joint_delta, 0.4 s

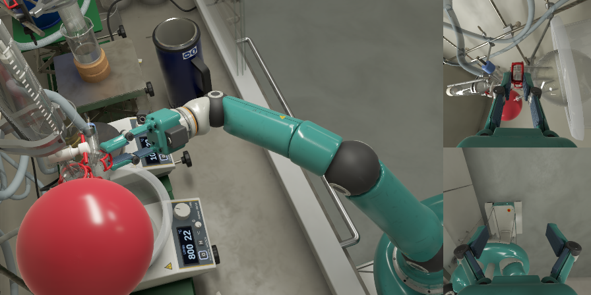R joints -12 28 71 -20 86 14, 527 -199 168, 0 0 -100, 0 -100 0, 96. L joints 37 16 74 -125 81 -9, 312 753 419, -36 89 28, -48 9 -88, 20. Torso joints 495. Camera -143 666 1026, 55 -12 -83, -31 -95 -6

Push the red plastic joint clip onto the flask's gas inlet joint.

R501501501500498500500 L490520483495525501491
